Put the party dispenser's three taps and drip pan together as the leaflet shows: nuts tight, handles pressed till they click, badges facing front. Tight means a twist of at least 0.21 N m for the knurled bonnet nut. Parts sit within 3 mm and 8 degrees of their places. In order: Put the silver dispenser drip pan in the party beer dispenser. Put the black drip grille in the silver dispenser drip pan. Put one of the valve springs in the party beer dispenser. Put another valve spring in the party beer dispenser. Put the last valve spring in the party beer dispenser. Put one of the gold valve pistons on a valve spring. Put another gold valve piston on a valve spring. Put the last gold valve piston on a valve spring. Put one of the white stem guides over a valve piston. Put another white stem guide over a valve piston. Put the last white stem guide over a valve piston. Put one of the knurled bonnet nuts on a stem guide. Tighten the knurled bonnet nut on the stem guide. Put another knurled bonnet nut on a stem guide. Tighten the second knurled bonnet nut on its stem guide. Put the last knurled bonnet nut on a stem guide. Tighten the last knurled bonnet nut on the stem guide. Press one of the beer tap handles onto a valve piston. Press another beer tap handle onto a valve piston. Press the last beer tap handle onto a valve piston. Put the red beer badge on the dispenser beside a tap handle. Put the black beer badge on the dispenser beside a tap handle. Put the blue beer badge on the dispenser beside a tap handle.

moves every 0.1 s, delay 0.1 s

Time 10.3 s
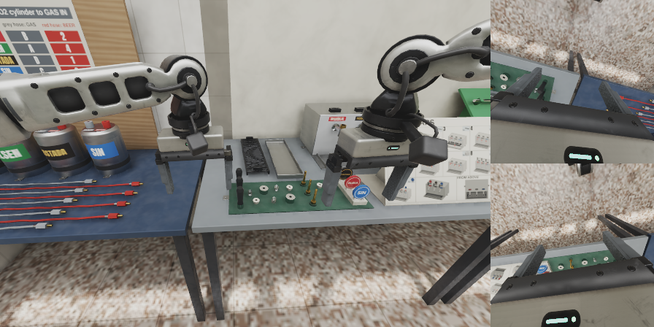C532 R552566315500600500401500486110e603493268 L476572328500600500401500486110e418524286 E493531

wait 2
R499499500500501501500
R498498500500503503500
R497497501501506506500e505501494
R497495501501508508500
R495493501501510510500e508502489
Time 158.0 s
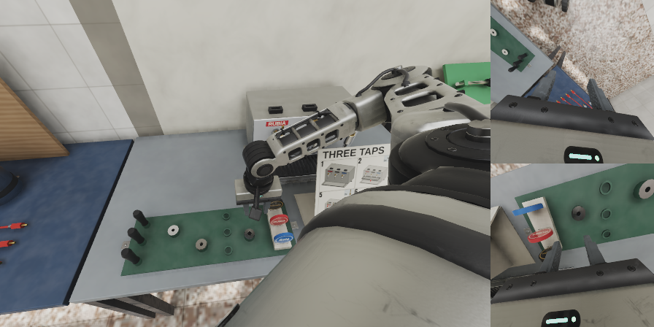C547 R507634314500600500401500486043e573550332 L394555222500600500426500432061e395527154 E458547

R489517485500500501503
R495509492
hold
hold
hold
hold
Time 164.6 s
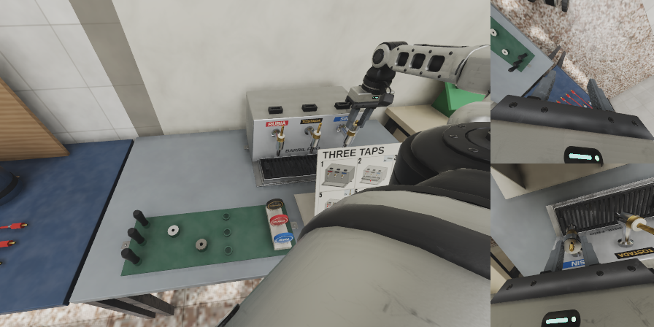C547 R591604382500600500401500486031e600534312 L394555222500600500426500432061e395527154 E458547

R500503501500469500500
R499502500500494500500
R499501500500528500500e502502499
R499501499500544500500
R500501499500541500500
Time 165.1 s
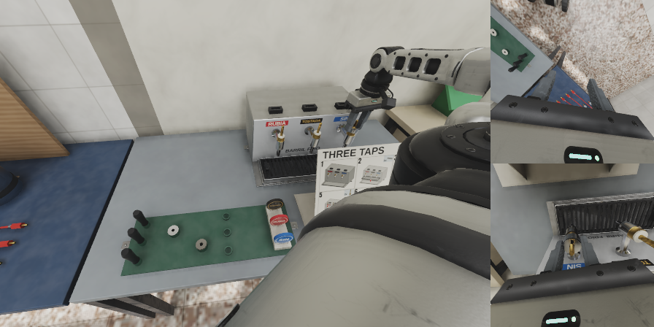C547 R591606382500600500402500480031e600534312 L394555222500600500426500432061e395527154 E458547

R501501499500508500500
R501501499500472500500
R502501500500455500500
R501501500500459500500
R501500500500492500500
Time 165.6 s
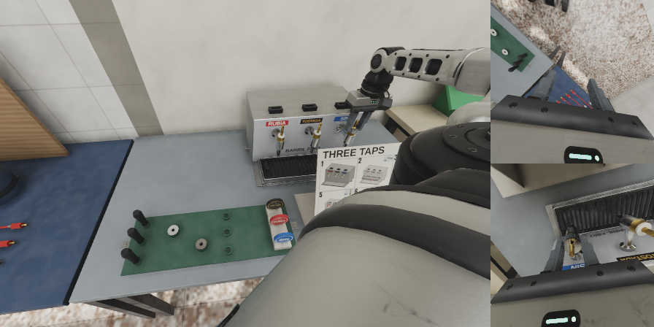C547 R591607382500600500403500475031e600534312 L394555222500600500426500432061e395527154 E458547

R500499501500528499500
R500500501500545499500
R500500501500541500500
R499500501500508501500
R499500500500475500500
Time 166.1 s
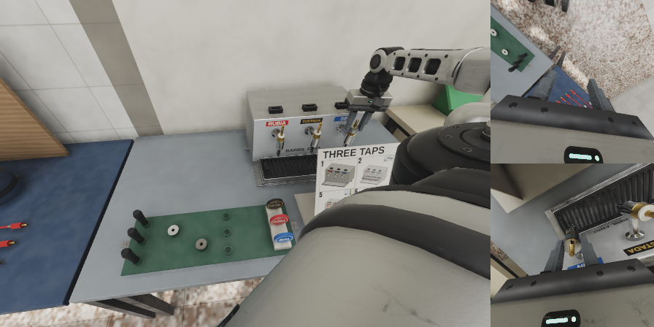C547 R592607382500600500401500512031e600533312 L394555222500600500426500432061e395527154 E458547

R500500499500475500500
R500500500500490500500e502503499
R500501500
R500501500
hold
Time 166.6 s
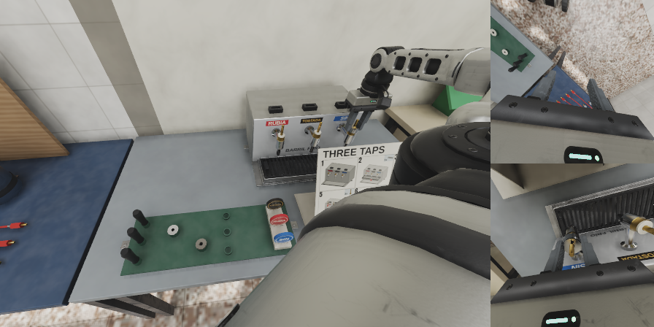C547 R591606382500600500401500486031e600534312 L394555222500600500426500432061e395527154 E458547

hold
hold
R500502500
R500504500500504500500
R500503500500523500500
R500502500500543500500
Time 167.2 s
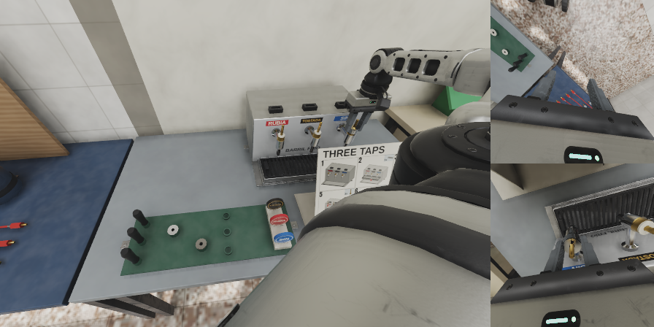C547 R591607382500600500401500488031e600534313 L394555222500600500426500432061e395527155 E458547

R500502500500553500500
R500502500500555500500
R500502500500556500500
R500502500500556500500
R500502500500555500500
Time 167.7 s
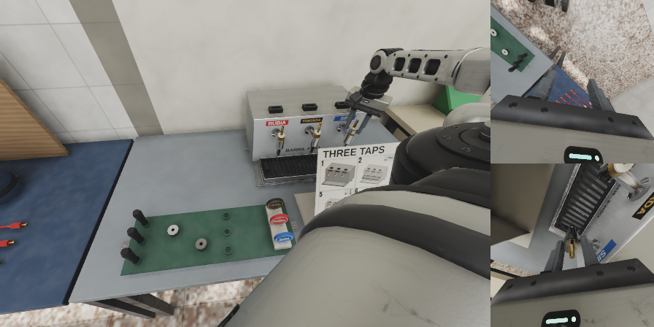C547 R592607382500600500431500572031e600533313 L394555222500600500426500432061e395527155 E458547

R500502500500555500500
R499502500500556500500
R499502500500556500500
R499502500500556500500e500503500 Le499500500
R499502501500555500500
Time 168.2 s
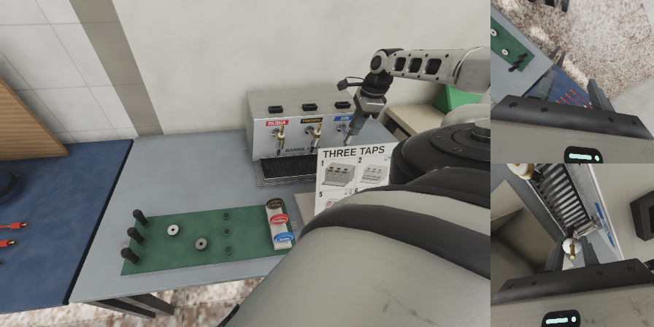C547 R592607381500600500527500596031e600533313 L394555222500600500426500432061e395527155 E458547

R499502501500555500500
R499502501500552500500
R499502501500533500500
R500502501500512500500
hold
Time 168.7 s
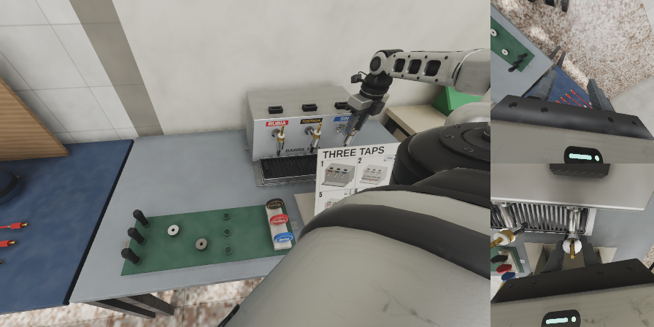C547 R592608381500600500592500540031e600534312 L394555222500600500426500432061e395527155 E458547

hold
R500502501500500500510
hold
hold
R500500500
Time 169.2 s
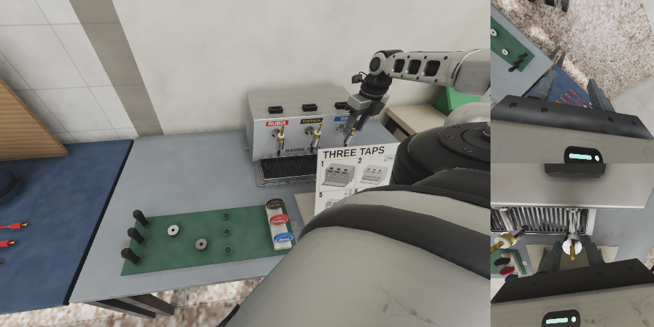C547 R592608381500600500592500538041e600534312 L394555222500600500426500432061e395527154 E458547

R500499500500488500500
R500500500500467500500
R500500500500452500500
R500500500500446500500
R500500500500446500500
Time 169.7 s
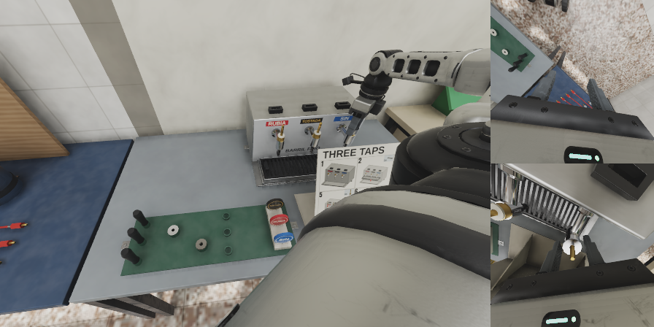C547 R591608381500600500561500579041e600534312 L394555222500600500426500432061e395527154 E458547

R500500500500446500500
R500500500500446500500
R500500500500446500500
R500500500500446500500e500504500 Le499500500
R500500500500446500500
